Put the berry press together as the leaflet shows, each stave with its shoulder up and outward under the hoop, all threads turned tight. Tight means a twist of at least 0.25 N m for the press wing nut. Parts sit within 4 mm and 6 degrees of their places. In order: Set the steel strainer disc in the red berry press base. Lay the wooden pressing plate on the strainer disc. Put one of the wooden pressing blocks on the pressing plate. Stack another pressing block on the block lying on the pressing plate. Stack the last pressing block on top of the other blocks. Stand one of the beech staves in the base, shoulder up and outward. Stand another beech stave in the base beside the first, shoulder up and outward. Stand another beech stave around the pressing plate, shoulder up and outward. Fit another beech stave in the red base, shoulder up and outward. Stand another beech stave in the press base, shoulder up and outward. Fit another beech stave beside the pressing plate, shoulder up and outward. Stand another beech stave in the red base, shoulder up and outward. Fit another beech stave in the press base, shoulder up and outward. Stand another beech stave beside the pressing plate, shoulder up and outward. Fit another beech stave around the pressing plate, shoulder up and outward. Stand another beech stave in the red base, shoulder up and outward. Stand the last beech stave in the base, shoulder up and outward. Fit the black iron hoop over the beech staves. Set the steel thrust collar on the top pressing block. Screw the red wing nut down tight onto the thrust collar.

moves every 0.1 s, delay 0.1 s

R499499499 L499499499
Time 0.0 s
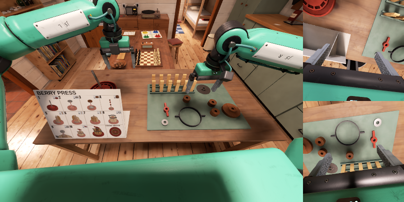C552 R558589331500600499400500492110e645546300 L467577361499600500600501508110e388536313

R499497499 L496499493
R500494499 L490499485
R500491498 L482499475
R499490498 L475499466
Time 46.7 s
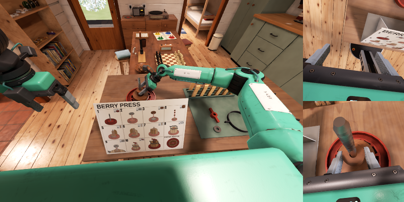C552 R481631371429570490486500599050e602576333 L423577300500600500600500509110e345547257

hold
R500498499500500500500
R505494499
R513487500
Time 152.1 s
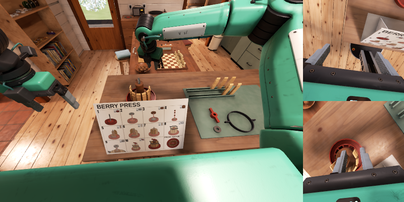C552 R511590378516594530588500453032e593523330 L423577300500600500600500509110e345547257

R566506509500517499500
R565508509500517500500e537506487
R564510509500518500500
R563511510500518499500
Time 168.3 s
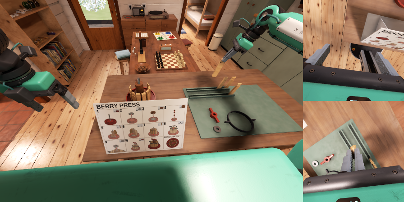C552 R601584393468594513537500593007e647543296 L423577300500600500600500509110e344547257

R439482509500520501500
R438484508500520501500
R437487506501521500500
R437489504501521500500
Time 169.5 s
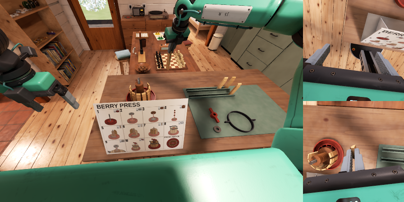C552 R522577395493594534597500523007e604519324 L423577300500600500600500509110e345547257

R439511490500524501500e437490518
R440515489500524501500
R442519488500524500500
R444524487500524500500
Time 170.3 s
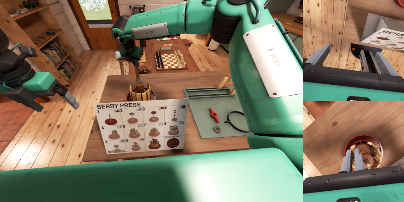C552 R478595386515594531591499459007e557521333 L423577300500600500600500509110e345547257

R475540489501510500500
R484536491500505500500
R491530493500503500500
R499521494
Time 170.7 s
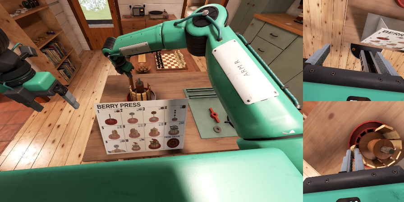C552 R468612382519594529585499447007e542531334 L424577300500600500600500509110e346547257

R504514494
R505506497
R502502498
hold
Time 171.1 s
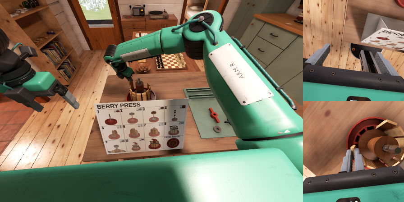C552 R468617381519594529584500446007e541534335 L424577300500600500600500509110e345547257

hold
hold
hold
R503498499
R504499500
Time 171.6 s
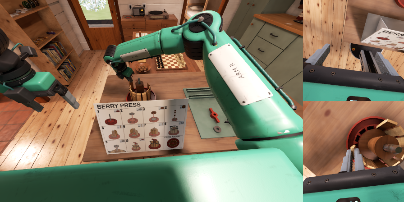C552 R468618381519594529584499446007e541534335 L424577300500600500600500509110e345547257

hold
hold
hold
R503498497
R505498496
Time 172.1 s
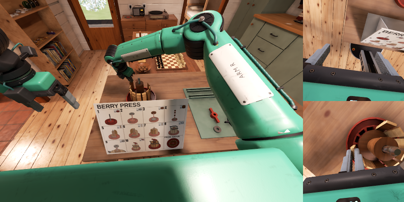C552 R469618381519594529584499446007e542534335 L424577300500600500600500509110e345547257

R505501497
R503504498
R501506499
R501507499
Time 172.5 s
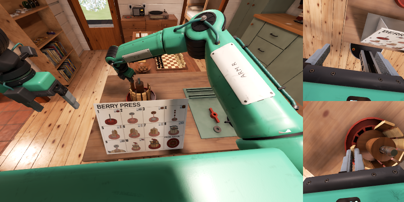C552 R470619380519594529584499446007e542534335 L424577300500600500600500509110e345547257

R501508499
R501509499500500501500
R501508499e496506501
R501507499e496504500
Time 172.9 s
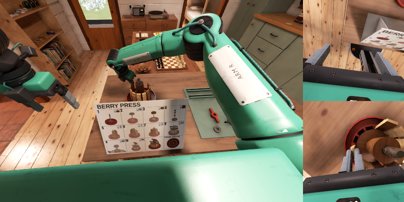C552 R470623380519594529584500446007e542536336 L424577300500600500600500509110e345547257

R501504499
R501502499
hold
hold
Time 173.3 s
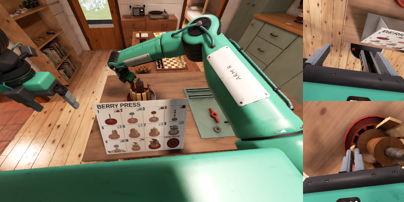C552 R470624380519594529584500446007e542537336 L424577300500600500600500509110e345547257

R501501499500500500515
hold
hold
R501498499
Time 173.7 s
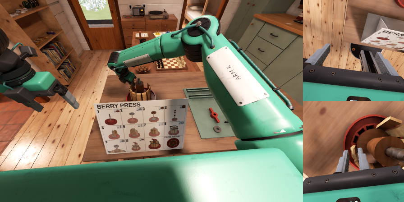C552 R470625380519594529584500446022e541537335 L424577300500600500600500509110e345547257

R501492498
R501482499
R506475506
R516472518500501500500
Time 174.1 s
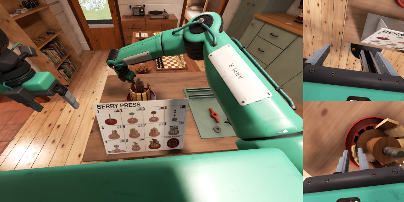C552 R470620381519594529584500446022e542535335 L424577300500600500600500509110e345547257

R530473526500503500510
R544476528500505500500
R555482524500507501500
R560487519500509500500
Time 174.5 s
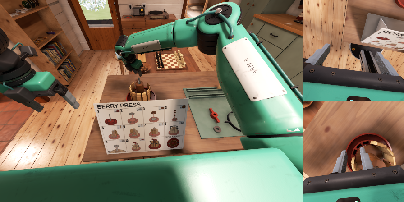C552 R484610391520594528581500442032e551530336 L424577300500600500600500509110e346547257

R562491514500510500500
R563494510500511500500e541493498
R565497508501511499500e541493496
R565498506501511499500e540494494
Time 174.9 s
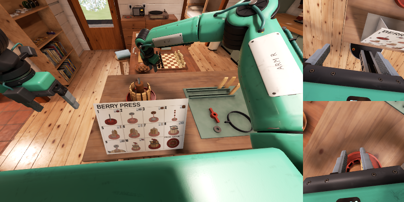C552 R513607398525594525570500429032e574526335 L423577300500600500600500509110e345547256

R565500505500511500500
R565501504500511500500
R565501503500511500500
R565502502500511500500
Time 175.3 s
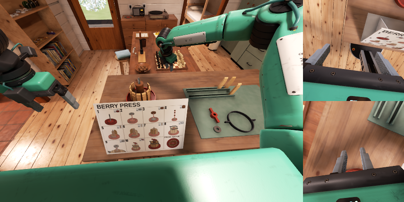C552 R540608400528594521558501419032e592525331 L423577300500600500600500509110e345547256

R565503501500511499500e542514490
R565504501500511499500
R565506500500511500500
R565505500500511500500e536515486
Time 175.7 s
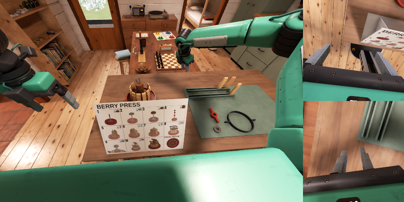C552 R563609401531594517546501411032e605529327 L423577300500600500600500509110e345547256

R565505500500511500500e535519486
R565506499500512500500
R564507499500512500500
R564507498500511500500
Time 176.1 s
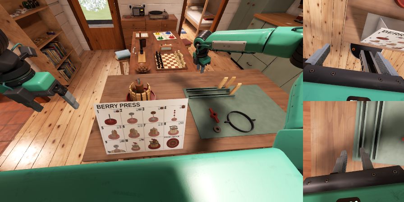C552 R594612402533594511528501404032e623536319 L423577300500600500600500509110e345547256

R564507498500511500500
R563507498500511500500e520518488
R560507498500510500500
R555507498500507500500
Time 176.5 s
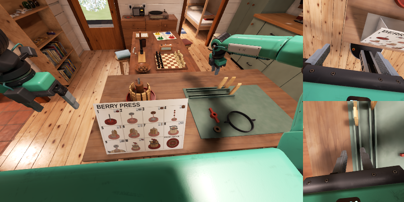C552 R620616402534594505513500401032e633542313 L423577300500600500600500509110e345547256

R547505498500505500500
R538504498500503500500
R529503499
R521502499
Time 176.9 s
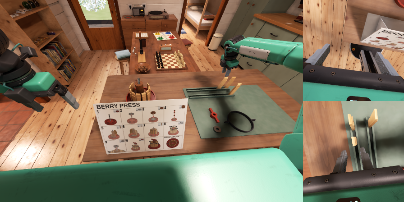C552 R636618402533594503508500400032e636545311 L423577300500600500600500509110e344547256

R513501499
hold
hold
R499498499500501499500
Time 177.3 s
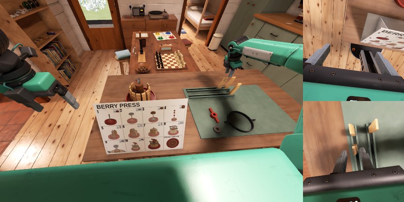C552 R640619402534594503509500400032e637546310 L423577300500600500600500509110e344547256

hold
R500499499
R501502499
R501508498
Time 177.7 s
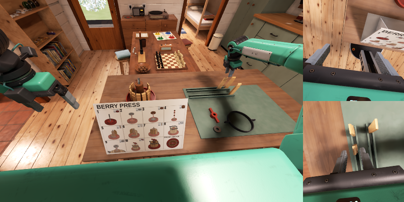C552 R641619402534594503508500400032e637546310 L423577300500600500600500509110e345547256

R501512498500500500494
R501515498
R501514499500500500490
R500512499
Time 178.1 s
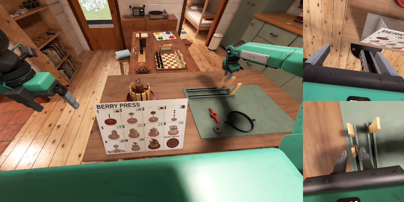C552 R641626402534594503508500400022e636549311 L423577300500600500600500509110e345547256

R499508499
R499504499
R499501499501500500478
hold
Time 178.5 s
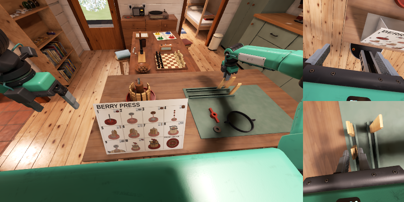C552 R641628402534594503508500400011e636550311 L423577300500600500600500509110e345547256

hold
hold
R500493499
R500483499
R499469499500499500500
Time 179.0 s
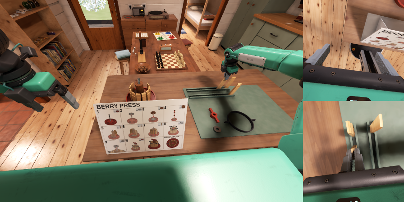C552 R641627402534594503508501400007e637549310 L423577300500600500600500509110e344547256

R498457500500497500500e499482498
R488451501500492500500e498478497
R472451500500485500500
R457458499500477500500
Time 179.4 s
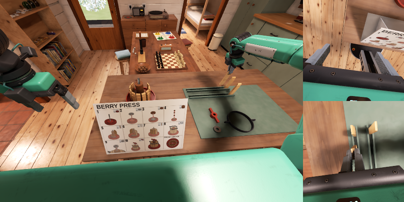C552 R637609403534594506516501401007e637540308 L423577300500600500600500509110e344547257

R446468498500471500500
R440479496500469500500
R437486495500468500500e496490501
R436492496500467500500
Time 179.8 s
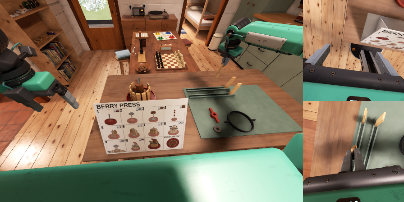C552 R615597401529594519555500416007e638535306 L423576300500600500600500509110e345547257

R435496495500467501500
R435500495500467501500
R435501494500467500500e488498512
R436504494500467500500e485497514
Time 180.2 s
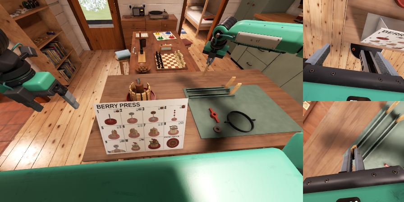C552 R587596399517594530588500452007e634534309 L423577300500600500600500509110e345547257

R436504494500467501500
R436506494500467501500
R436508494500467500500
R437510493500467500500e476504521
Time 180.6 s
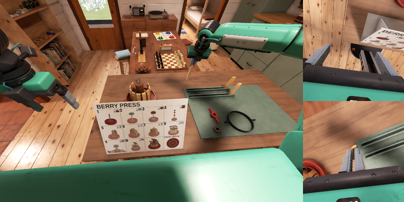C552 R560599397501594534600500498007e627534316 L423577300500600500600500509110e345547257

R437510493500468501500e475505521
R437510493500468501500e472507522
R437512493500468501500
R438513493500468500500
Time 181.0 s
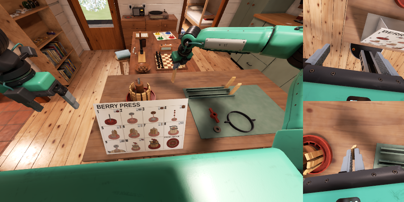C552 R537603394487594531592500539007e619536322 L423577300500600500600500509110e345547257

R439515492500468500500
R443515491500472501500
R448514492500479501500
R456512492500487501500e468510514
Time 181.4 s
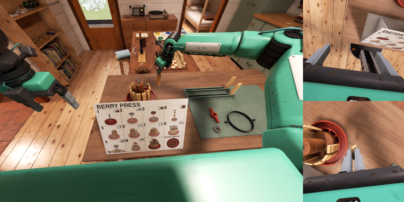C552 R508610391474594520563501578007e601543333 L423577300500600500600500509110e345547256

R465511492501493500500e471506511
R475511492501496500500e480505507
R485510492
R494506494
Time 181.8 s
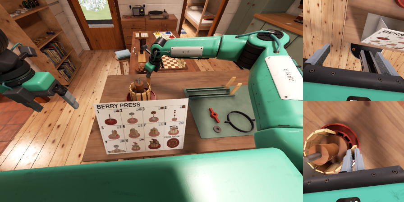C552 R494615388472594518554500584007e592545337 L423577300500600500600500509110e345547256

R499502496
hold
R501499499
hold
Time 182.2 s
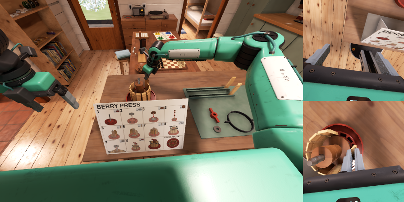C552 R493617386472594518554500584007e592545337 L423577300500600500600500509110e345547256

R499500498
R495502495
R494504493
R497505495
R500506498
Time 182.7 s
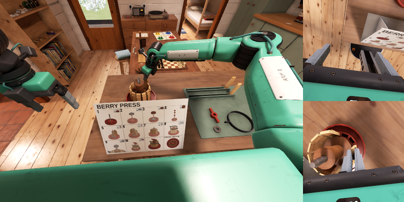C552 R491618385472594518554500584007e591546337 L423577300500600500600500509110e345547256

R501507499
R502508499
R502508499
R501508499
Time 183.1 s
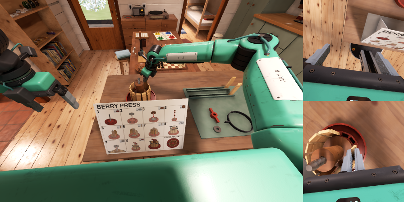C552 R491622385472594518554500584007e590548337 L423577300500600500600500509110e345547256

R501508499
R501506499
R501503499
R501502499
